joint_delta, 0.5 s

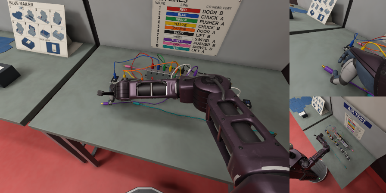R joints 78 8 -101 86 39 -48 101, 530 165 34, -5 43 -90, 99 14 1, 15, tips 15 20 91, 14 59 91, 5 36 63, -8 34 55, -18 33 50. Torso joints 674. Base. Head 0 50. Camera 128 -1 531, 64 0 -77, 0 -100 0

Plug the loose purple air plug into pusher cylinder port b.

R454465496443461519504501t500500500i500501501m500500500r500500499l500500500 B500500500 E501500
